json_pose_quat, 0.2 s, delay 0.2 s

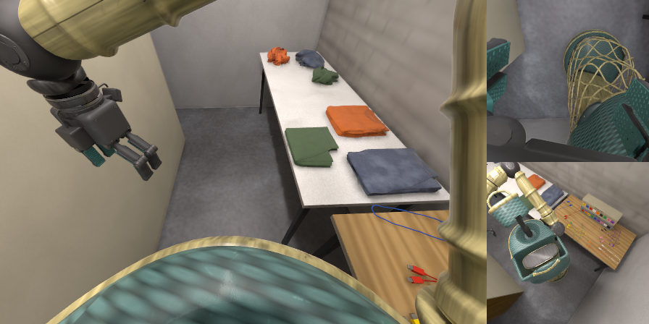R 286 335 409, 0 0 -100, 0 -100 0, 112. Base. Camera 125 23 703, 62 19 -76, 30 -96 0
{"arm": {"position": [0.286, 0.335, 0.409], "rotation": [0.000, 1.000, 0.000, 0.000], "gripper": 0.112}, "base": [0.000, 0.000, 0.000]}

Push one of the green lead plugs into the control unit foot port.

{"arm": {"position": [0.286, 0.334, 0.409]}, "base": [-0.001, 0.000, -0.165]}
